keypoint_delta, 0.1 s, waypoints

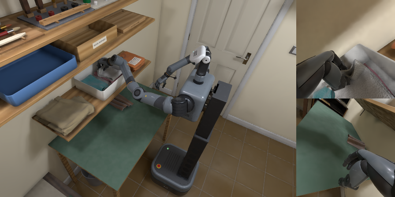R 213 1270 1431, -1 100 1, -90 0 -43, 36, tips 17 20 124, 26 73 124, 6 73 125, -15 73 121. L -322 956 1292, -30 94 17, 83 34 -45, 5, tips 11 -26 123, 23 -45 123, 6 -49 125, -13 -49 121. Base. Camera 1365, 5 71 70, 100 -7 0

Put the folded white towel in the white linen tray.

R500500500503500502495500498t500499500i500501500m500501500r500499500 L500499500495499502503503497t509466487i499516492m500512493r501500499 B500500499
